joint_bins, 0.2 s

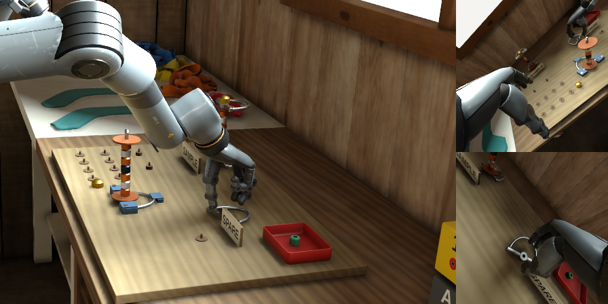R joints 100 46 -119 91 64 -28 71, 687 -79 65, -1 -1 -100, 95 30 -1, 46, tips 17 15 124, 26 78 125, 6 78 124, -13 40 66. L joints 14 39 16 144 52 -115 23, 441 300 240, -1 0 -100, -99 16 1, 96, tips 17 13 122, 29 -106 123, 6 -107 125, -18 -107 121. Torso joints 671. Base. Camera 116 -1359 630, 39 87 -32, 92 -39 7

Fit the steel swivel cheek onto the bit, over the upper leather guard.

126 128 128 127 125 129 130 124 128 128 128 128 128 128 128 128 128 128 128 128 128 128 128 128 128 128 128 255 128 128 128 128 128 128 128 128 128 128 128 128 128 128 128 128
